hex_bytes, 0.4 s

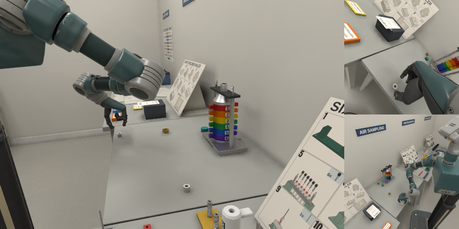R -254 332 914, 0 100 0, 86 0 51, 24, tips 15 19 124, 15 74 125, 6 43 74, -10 41 66, -21 39 59. Base. Camera 388, -2 31 95, 100 5 0

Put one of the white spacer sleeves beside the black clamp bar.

7E280E9A6800800800DA18008308008017D17FA800800800800800800800800800800800800
